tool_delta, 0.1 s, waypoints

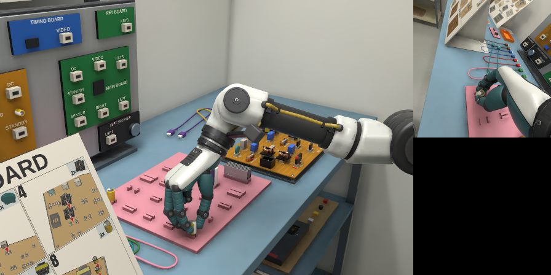R -12 454 656, 9 98 -19, -89 -1 -45, 7, tips 15 35 124, 23 56 125, 6 58 125, -9 40 61, -21 39 55. Base. Camera 489, 1 40 92, 100 -3 0

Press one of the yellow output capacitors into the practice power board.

R504500481501499500493t501510497i499494498m500494498r500500497l500500498 B500500500
